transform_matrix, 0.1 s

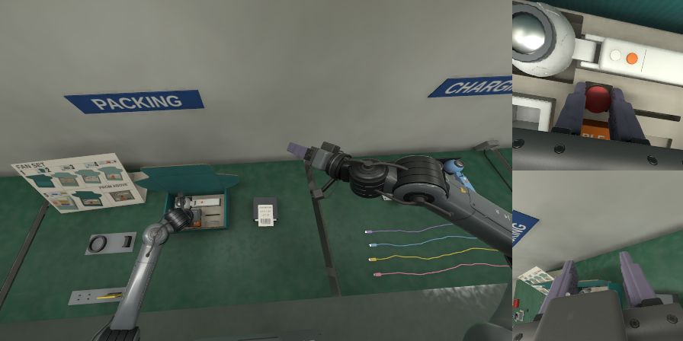R 502 -153 451, 71 50 -50, 12 -78 -61, 54. L 416 280 55, 31 0 -95, 1 -100 0, 31. Base. Camera 222 -4 899, 44 -3 -90, -6 -100 0
right matrix: 0.695 0.120 0.709 0.502 -0.372 -0.784 0.497 -0.153 0.616 -0.609 -0.500 0.451; gripper: 0.054
left matrix: 0.950 0.008 0.313 0.416 0.008 -1.000 0.003 0.280 0.313 -0.001 -0.950 0.055; gripper: 0.031
base: 0.000 0.000 0.000

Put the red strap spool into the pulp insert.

right matrix: 0.695 0.120 0.709 0.502 -0.372 -0.784 0.497 -0.153 0.616 -0.609 -0.501 0.450
left matrix: 0.950 0.008 0.314 0.416 0.007 -1.000 0.003 0.280 0.314 -0.001 -0.950 0.054; gripper: 0.046
